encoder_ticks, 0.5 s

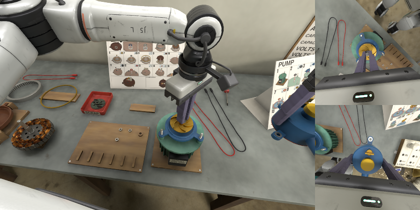R joints 100 56 -84 102 -81 102 -141, 451 -286 261, 0 0 -100, 15 -99 0, 108. L joints 101 16 -94 95 -80 88 -44, 428 13 206, 0 0 -100, -84 54 0, 12. Torso joints 373. Base. Head 15 48. Camera 147 20 560, 65 18 -74, 26 -97 0
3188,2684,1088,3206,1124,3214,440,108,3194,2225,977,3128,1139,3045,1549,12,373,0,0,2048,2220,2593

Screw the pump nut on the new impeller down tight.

3194,2681,1091,3204,1128,3222,442,98,3171,2229,1005,3134,1117,3068,805,0,372,0,0,2048,2222,2592
